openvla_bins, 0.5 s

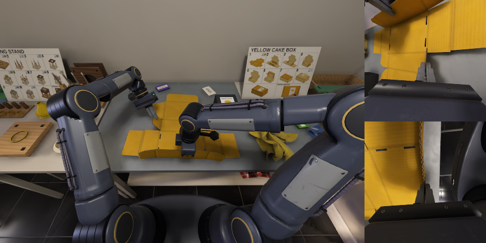R 11 129 572, -9 64 76, 0 77 -64, 3. L -140 -22 700, 42 84 34, -88 28 39, 2. Base. Head 0 50. Camera 592, 0 -64 -77

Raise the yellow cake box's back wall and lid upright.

123 132 134 128 142 117 1 124 141 127 186 143 120 1 128 128 128 128 128
